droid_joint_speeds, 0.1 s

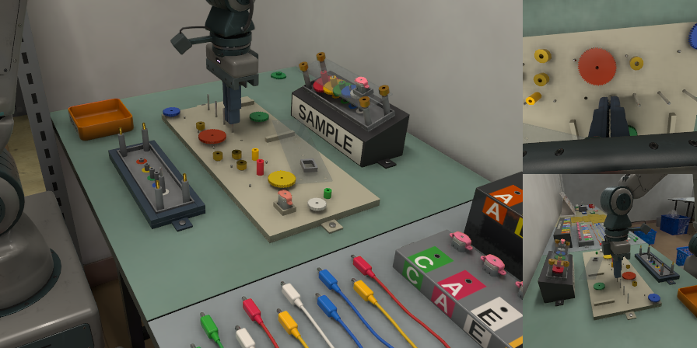R joints 1 12 13 111 -3 57 13, 483 78 866, 0 0 -100, -1 100 0, 2. Torso joints 333. Camera 112 -695 1275, 41 74 -53, 88 -48 1

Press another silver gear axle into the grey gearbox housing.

[0.01, -0.12, 0.00, -0.15, 0.04, 0.26, -0.03, 1.00, 0.000]
